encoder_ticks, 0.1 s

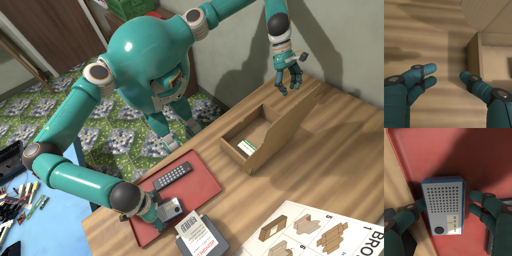R joints 86 78 -60 92 94 -84 -135, 543 -335 851, 2 8 -100, -98 21 0, 68, tips 0 -44 146, 12 41 147, -12 41 147. L joints 102 100 -72 122 -98 62 -39, 532 319 959, 50 -7 -86, -4 -100 6, 35, tips 0 27 146, 12 -25 146, -12 -25 147. Torso joints 402. Base. Camera 778 -247 1523, -53 25 -81, 61 78 -16
3024,2938,1370,3091,3112,1091,518,68,0,-44,146,12,41,147,-12,41,147,3207,3183,1228,3435,938,2753,1606,35,0,27,146,12,-25,146,-12,-25,147,402,0,0,2048

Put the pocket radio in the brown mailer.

3017,2935,1369,3091,3108,1099,518,64,0,-45,146,12,36,147,-12,36,147,3207,3183,1227,3435,937,2753,1606,36,0,27,145,12,-25,146,-12,-26,147,402,0,0,2048
